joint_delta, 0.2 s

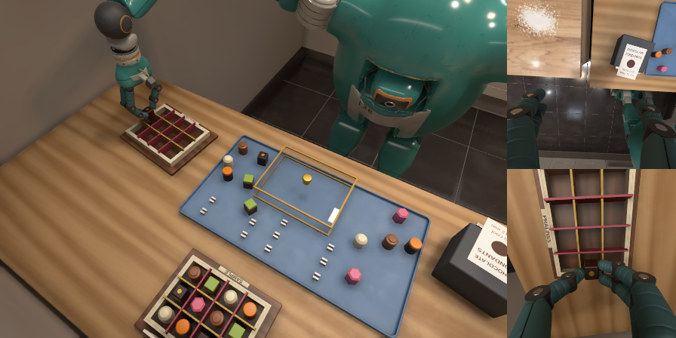R joints 98 110 -81 93 106 -77 12, 445 -544 74, 0 0 -100, 99 -12 0, 18, tips 0 -18 145, 12 17 146, -12 17 146. L joints 115 119 -54 110 -61 115 -62, 341 440 295, 0 0 -100, 0 -100 0, 126, tips 0 75 145, 12 -74 147, -12 -74 147. Torso joints 366. Base. Camera 816 25 614, -51 -32 -80, -52 85 -1

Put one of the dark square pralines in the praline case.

R499500499501499503500485t500507499i500494499m500495499 B500500500
